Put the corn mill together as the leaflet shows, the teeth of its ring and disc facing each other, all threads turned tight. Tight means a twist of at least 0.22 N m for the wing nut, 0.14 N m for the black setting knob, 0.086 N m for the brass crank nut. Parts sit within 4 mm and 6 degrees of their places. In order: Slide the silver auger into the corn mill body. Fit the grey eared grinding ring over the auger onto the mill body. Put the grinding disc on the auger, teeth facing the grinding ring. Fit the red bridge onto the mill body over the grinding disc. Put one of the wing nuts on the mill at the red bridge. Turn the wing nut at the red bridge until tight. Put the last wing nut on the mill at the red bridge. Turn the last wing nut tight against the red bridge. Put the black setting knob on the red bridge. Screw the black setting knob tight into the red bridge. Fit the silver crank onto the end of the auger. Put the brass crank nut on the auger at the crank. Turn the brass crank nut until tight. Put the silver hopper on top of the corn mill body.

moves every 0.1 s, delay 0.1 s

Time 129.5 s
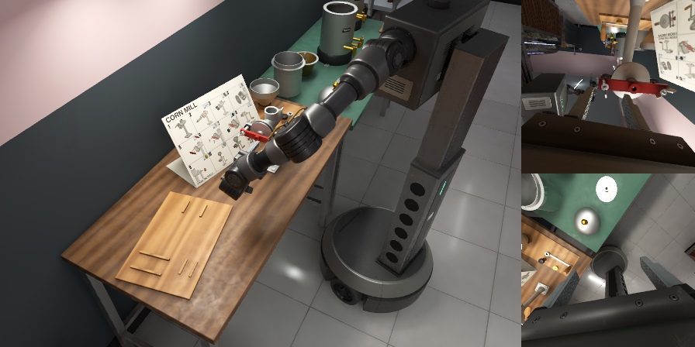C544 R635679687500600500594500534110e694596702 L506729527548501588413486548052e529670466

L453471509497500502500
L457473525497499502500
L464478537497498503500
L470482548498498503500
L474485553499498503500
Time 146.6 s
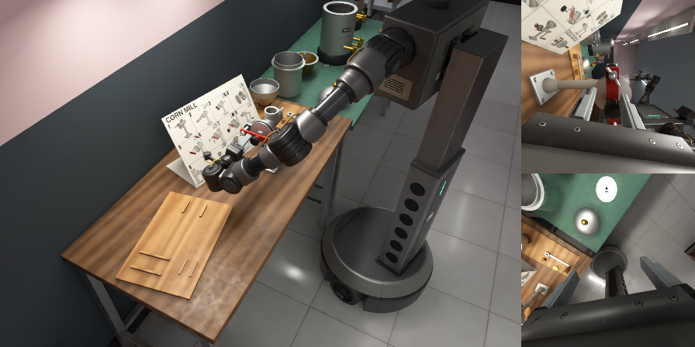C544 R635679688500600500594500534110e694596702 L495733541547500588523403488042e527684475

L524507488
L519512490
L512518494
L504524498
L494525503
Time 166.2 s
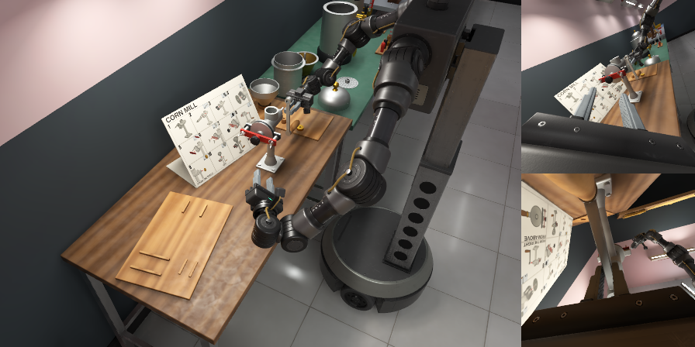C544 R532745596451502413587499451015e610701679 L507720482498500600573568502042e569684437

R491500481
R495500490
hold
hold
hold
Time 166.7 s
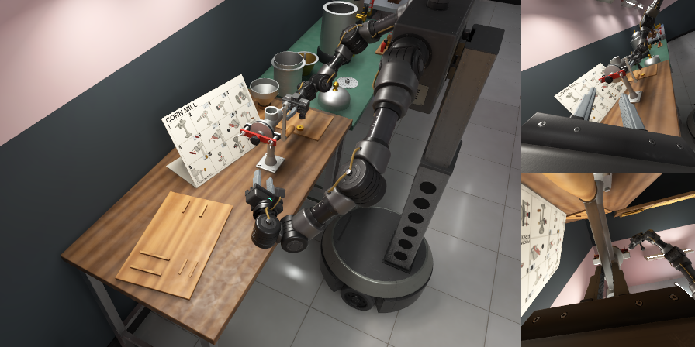C544 R529745591452501412588501452015e608702675 L507720482498500600573568502042e569684437

hold
R499499500499499500500
R498499499
R497499498
R497499496
R497499495
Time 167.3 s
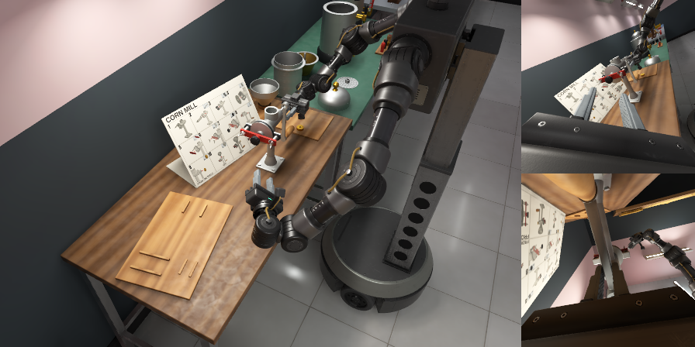C544 R528745590453500412588500453015e607703673 L507720482498500600573568502042e569684437

R498499494
R498499495
R497499495
R497500495
R497500494
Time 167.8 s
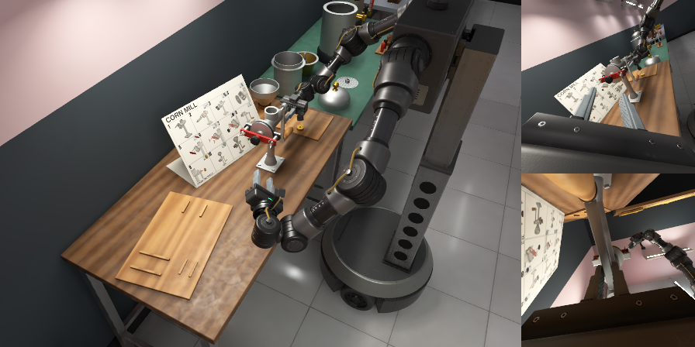C544 R527745588453500412588500453015e606703671 L507720481498500600573568502042e569684437

R498499494
R498499494
R497499495
R497500495
R497499495
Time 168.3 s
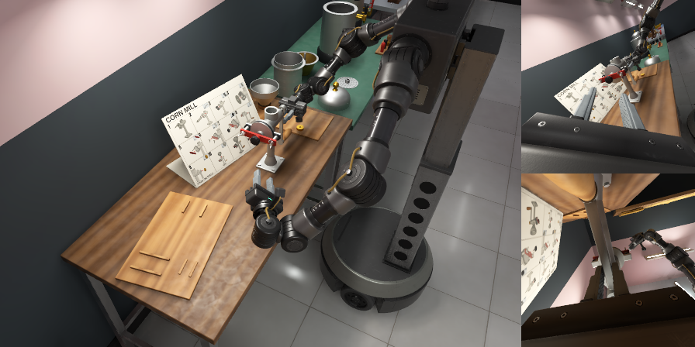C544 R525745585453500412588500453015e605703668 L507720481498500600573568502042e569684437

R498499495
R498499494
R497499494
R497499494
R497499495
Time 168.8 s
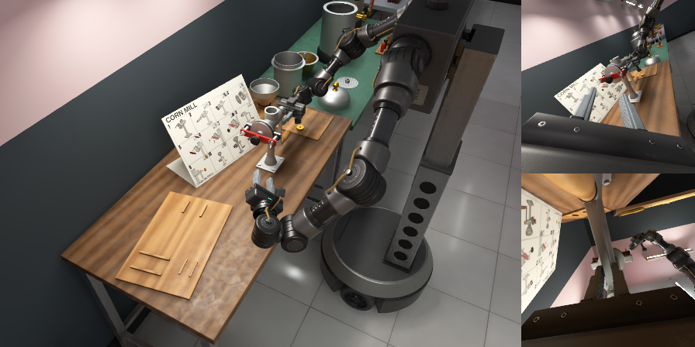C544 R524745582453500412588500453015e604704666 L507720482498500600573568502042e569684437

hold
hold
hold
R500499499
R499499498
hold
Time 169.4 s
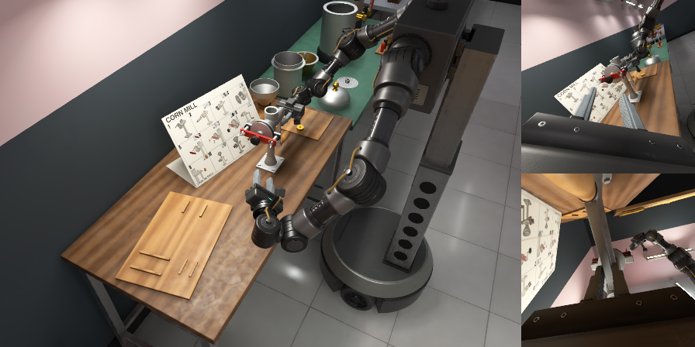C544 R523745581453500412588500453015e603704665 L507720482498500600573568502042e569684437

hold
R500499498500500500500
hold
hold
R500500499500500500519
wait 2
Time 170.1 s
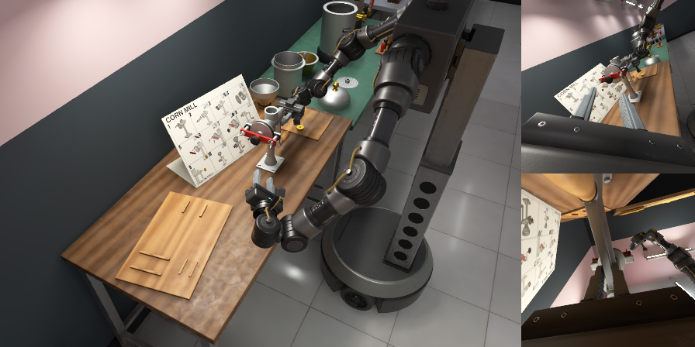C544 R523744580453499412588500453029e603704664 L507720482498500600573568502042e569684437

hold
hold
hold
hold
R506500510500500500518
R511500520501500500500
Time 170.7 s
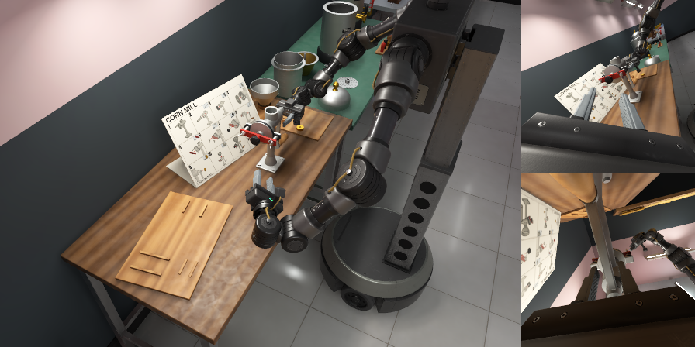C544 R523745580453500412588500453034e603704664 L507720481498500600573568502042e569684437

R517501530505500497500
R519501533510500495500
R517501530515500492500
R514502522517499490500e492454532
R511502517518499490500e487452523
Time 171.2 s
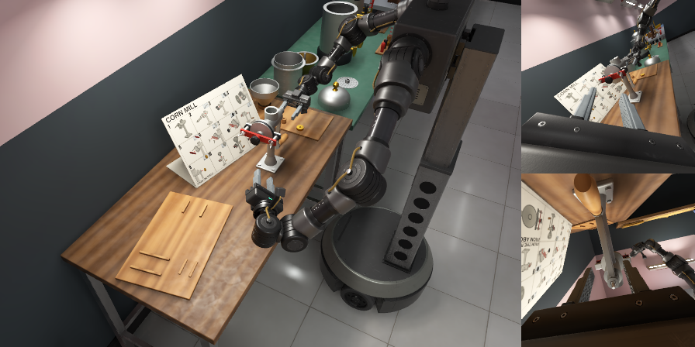C544 R531745595453520414588500452052e605690683 L507720482498500600573568502042e569684437

R510503515519499490500e487453517
R510503516519500490500e491459514
R510502516519500490500e494465511
R511503516519500490500
R510504515519500489500
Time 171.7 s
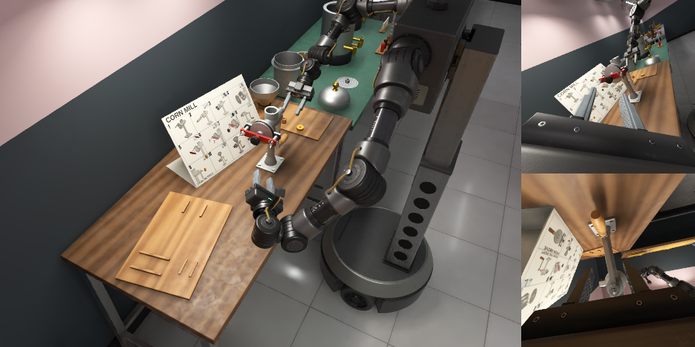C544 R536747603459553426588501452052e601671690 L507720482498500600573568502042e569684437

R510506514519499489500
R509508514519499489500e486472491
R510510514519500490500e488479490
R510512515519500490500
R510514515519500490500
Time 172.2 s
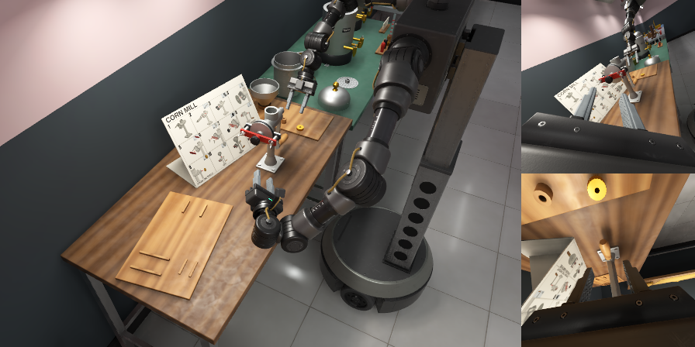C544 R541751610471580447588500453052e594658685 L507720482498500600573568502042e569684437

R509516514519500490500e482488476
R510519512519500490500e483498474
R509521512519500490500
R509524512519500490500e482505466
R509525512518500490500e485512467
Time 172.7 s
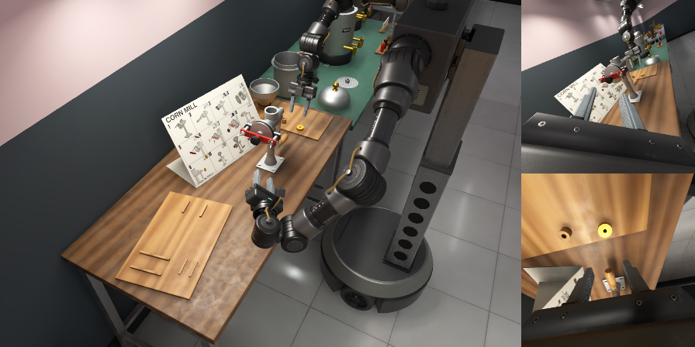C544 R546761617486596476588501453052e585655672 L507720481498500600573568502042e569684437

R509524510517500490500e487514466
R508521509515500492500e488516467
R505515507512500494500e493514475
R504510505508500496500e497512485
R502505503
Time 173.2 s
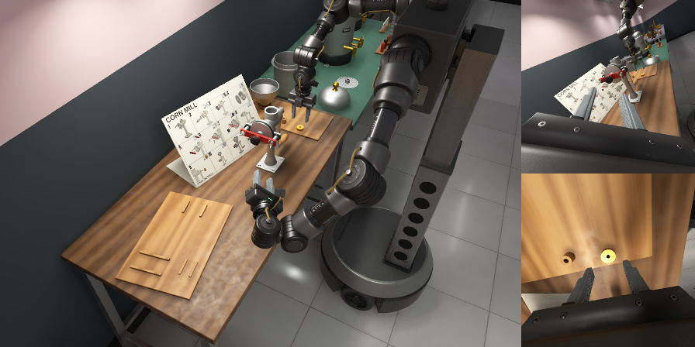C544 R549770621499600498588500453052e581663659 L507720481498500600573568502042e569684437

hold
hold
hold
hold
R501507500e501510499
R501516500501500499500e504520497
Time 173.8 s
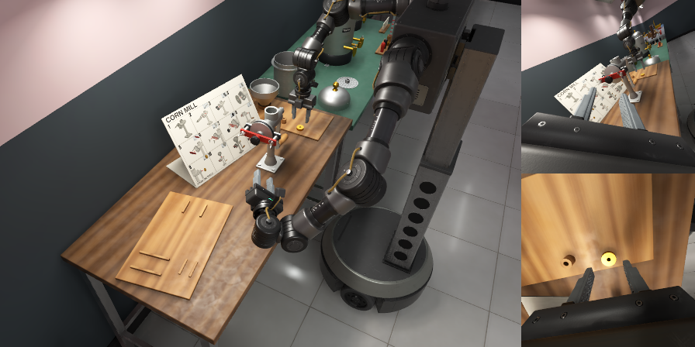C544 R549771621499600499588500453052e581664659 L507720481498500600573568502042e569684437

R502524500e505525495
R501525499
R501521500
R501515500e504515497
R500508500
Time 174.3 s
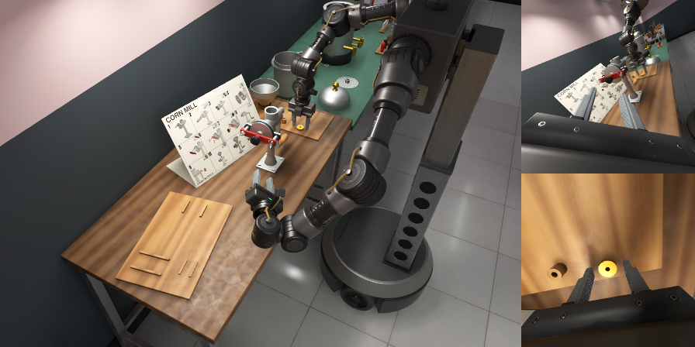C544 R549781621500600500588500453052e583674656 L507720481498500600573568502042e569684437

hold
hold
hold
R501500500500500500468
hold
R500500501
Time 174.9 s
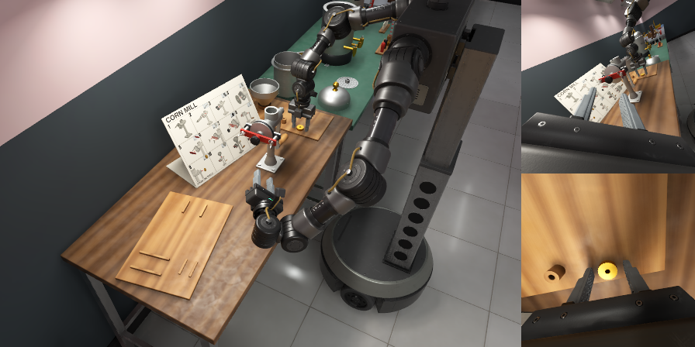C544 R550782621500600500588500453052e583675656 L507720481498500600573568502042e569684437

hold
hold
hold
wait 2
R500489500
R500477500
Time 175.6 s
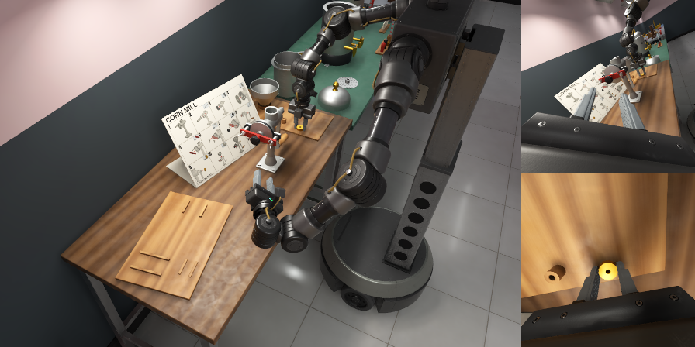C544 R550782621500600500588500453031e583675656 L507720481498500600573568502042e569684437

R499462499497500502500
R499455498493500504500
R497455498488500506500
R496461496483500508500
R495470496481500509500
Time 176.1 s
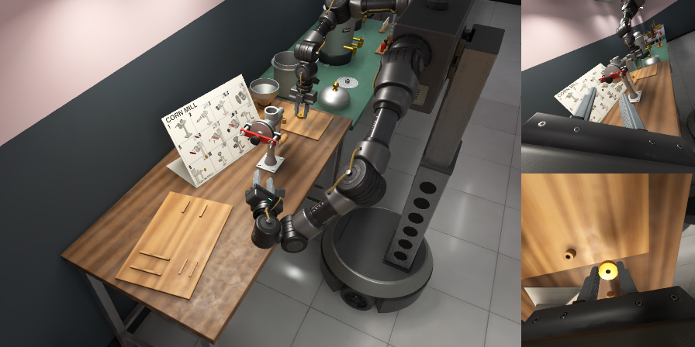C544 R548762619492599486588500453031e586663672 L507720481498500600573568502042e569684437

R494474496481500510500
R495477495481500510500
R495478494481500510500
R495479495481500510500
R495480495482500510500
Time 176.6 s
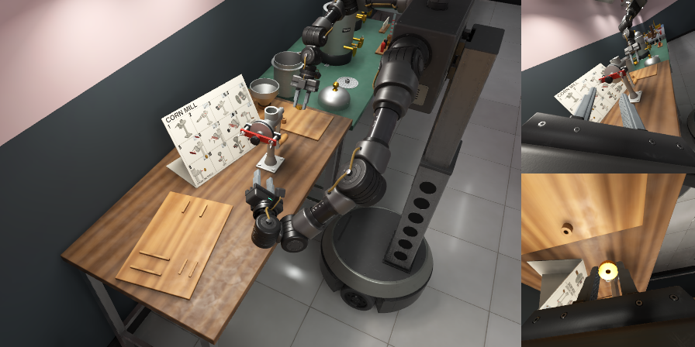C544 R546750617477587456588500453031e600665691 L507720481498500600573568502042e569684437

R494481494482501510500
R494482492481500510500
R493483491481500510500
R492483490481500510500
R492485489481500510500
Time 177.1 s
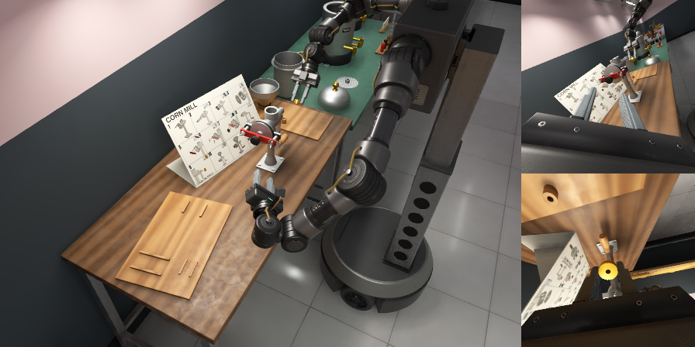C544 R543742613465567434588500453031e610672698 L507720482498500600573568502042e569684437

R492486489482500510500
R492488487482500511500
R491489486481501511500
R491490485481501510500
R490491485482500510500
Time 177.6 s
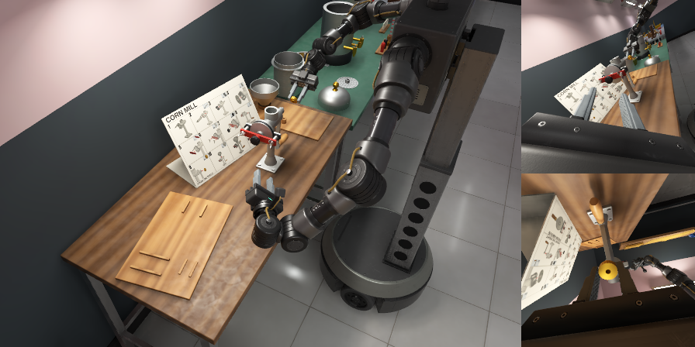C544 R539736607456536418588500452031e618685699 L507720482498500600573568502042e569684437

R490491484482500510500
R490492482483500509500
R488492478485500508500
R486494475488500506500
R487497477493500504500
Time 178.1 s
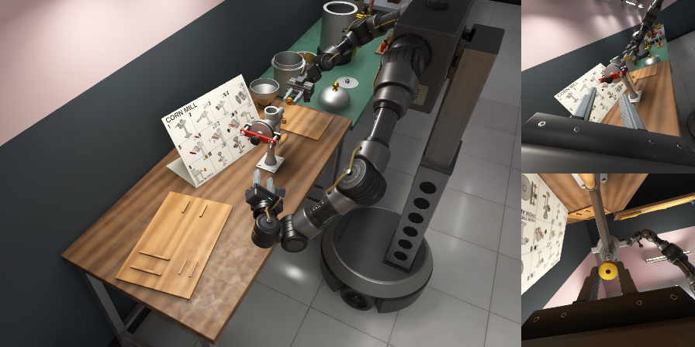C544 R532732597453503412588500453031e618702686 L507720482498500600573568502042e569684437

R490498481
R494499490
hold
hold
hold
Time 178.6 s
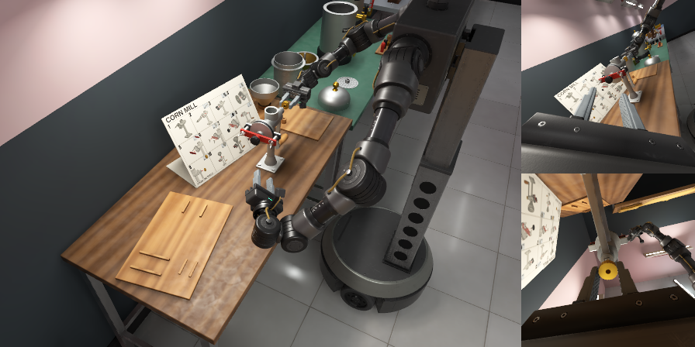C544 R529731592453500412588500453031e615704682 L507720482498500600573568502042e569684437

hold
R500500499
R499500498500501500500
R498500497
R498500496
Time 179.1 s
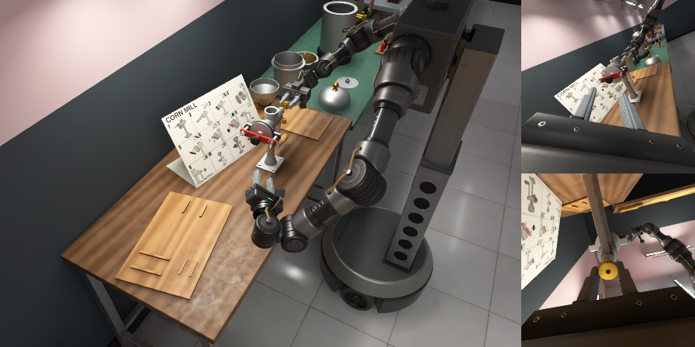C544 R529731591452500412588500452031e615704681 L507720481498500600573568502042e569684437

R497500495
R497500494
R497500494
R498500495
R498500495
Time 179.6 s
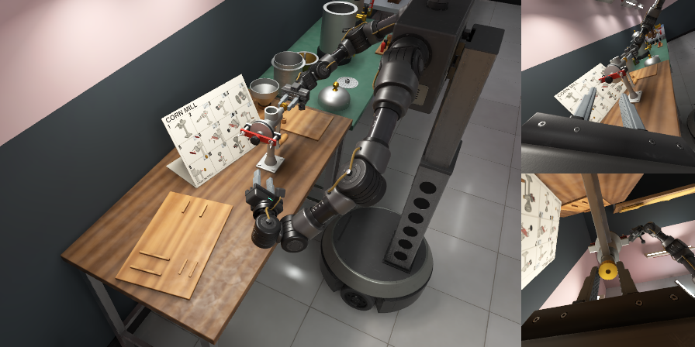C544 R527731589452500412588500452031e614704679 L507720481498500600573568502042e569684437

R497499495
R497499494
R497499494
R498500495
hold
